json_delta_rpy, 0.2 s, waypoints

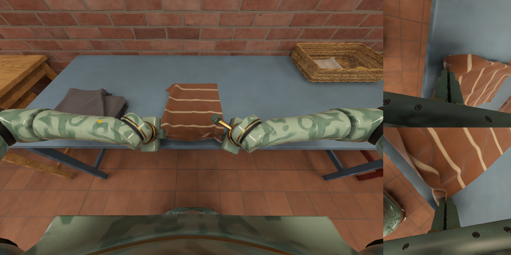R 422 -135 48, 47 5 -88, 82 -38 42, 2. L 425 123 49, 45 -12 -88, 89 0 46, 2. Base. Head 0 56. Camera 163 0 497, 56 0 -83, 0 -100 0

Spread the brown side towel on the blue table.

{"right": {"position": {"x": -4.6, "y": 0.1, "z": -16.1}, "rotation": {"roll": 1.2, "pitch": -5.4, "yaw": -3.1}, "grip": 0.00}, "left": {"position": {"x": -4.6, "y": -0.1, "z": -16.1}, "rotation": {"roll": 0.5, "pitch": -6.0, "yaw": 0.0}, "grip": 0.00}, "base": {"forward": -0.3, "left": -0.1, "turn_left": 0.0}}
